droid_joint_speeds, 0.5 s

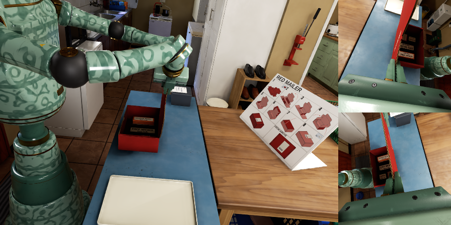R joints 84 25 -74 62 134 -96 -26, 572 -98 271, -3 52 -85, 100 -1 -4, 2. L joints 72 30 -70 55 138 -91 -47, 570 154 185, -5 -66 -75, -100 2 5, 2. Torso joints 471. Base. Camera 522 -878 628, 8 86 -50, 99 -2 12

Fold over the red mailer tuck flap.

[-0.10, 0.20, 0.06, 0.45, -0.35, 0.34, -0.06, 1.00, 0.00, 0.00, 0.00, 0.01, 0.00, 0.01, 0.01, 1.00, 0.000, 0.000, 0.000, 0.000]
